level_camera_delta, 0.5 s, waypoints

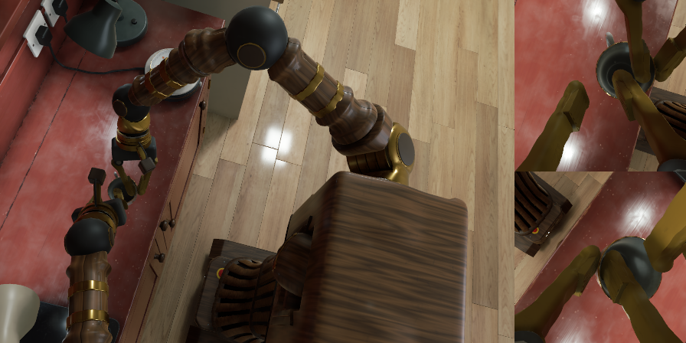R -118 887 272, 1 82 -57, -98 -9 -15, 3. L -170 857 235, -7 82 56, 95 -11 29, 26. Camera 1037, 16 93 34, 99 -17 0

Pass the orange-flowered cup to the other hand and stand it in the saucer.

R500500500500500500497 L505472449500499500500
